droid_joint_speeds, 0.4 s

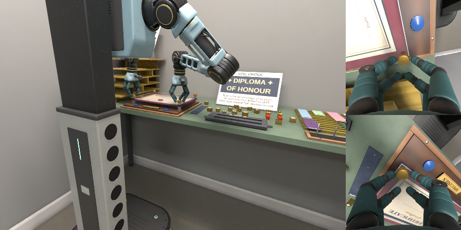R joints 28 41 -53 123 -134 98 114, 364 -130 874, 6 5 -100, -62 78 0, 28, tips 19 -23 132, 19 21 131, -19 13 129, -19 -13 129. L joints 75 56 -103 125 -115 78 -120, 355 197 874, 2 8 -100, -97 23 0, 28, tips 19 22 131, 19 -22 131, -19 -11 128, -19 11 128. Torso joints 750. Base. Camera -515 -559 1074, 85 45 -29, 47 -88 2

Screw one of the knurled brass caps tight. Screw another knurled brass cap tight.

[0.31, 0.13, -0.33, 0.00, 0.34, -0.14, -2.04, 0.75, 0.000, 0.004, 0.000, 0.000, 0.000, 0.000, 0.000, 0.006, 0.002, 0.000, -0.004, 0.002, -0.18, 0.02, 0.19, 0.00, 0.12, 0.05, 2.12, 0.75, 0.000, 0.000, 0.000, 0.000, 0.000, 0.000, 0.000, -0.017, 0.007, 0.000, 0.017, 0.007, 0.000, 0.000, 0.000, 0.000]
